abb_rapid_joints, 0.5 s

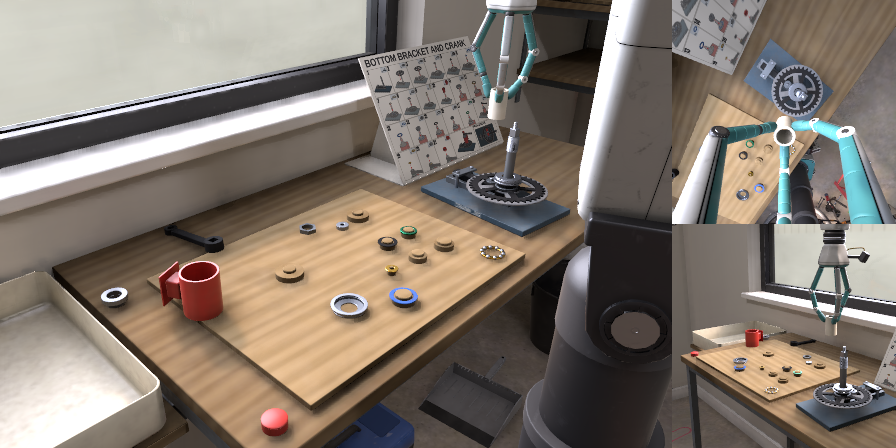R joints 63 122 -83 101 -79 71 1, 192 -648 253, 0 1 -100, -92 39 0, 27, tips 0 -18 200, 17 10 199, -17 11 199. Torso joints 502. Base. Camera 76 456 532, 33 -82 -46, -93 -37 0
MoveAbsJ [63.3,122.0,-83.4,100.7,-78.8,71.4,0.8], vmax, fine, tool0;
g_MoveTo 26.5;
Set_thumb [0.0,-18.3,199.7];
Set_index [17.4,9.9,199.1];
Set_middle [-17.4,11.2,199.1];
Set_torso [501.5];
Set_base [0.0,0.0,0.0];

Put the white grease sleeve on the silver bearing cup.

MoveAbsJ [64.0,125.3,-86.8,97.0,-77.4,70.2,-6.8], vmax, fine, tool0;
g_MoveTo 11.2;
Set_thumb [0.0,-11.4,198.0];
Set_index [8.0,4.5,196.1];
Set_middle [-7.5,5.3,196.0];
Set_base [0.1,0.0,0.0];
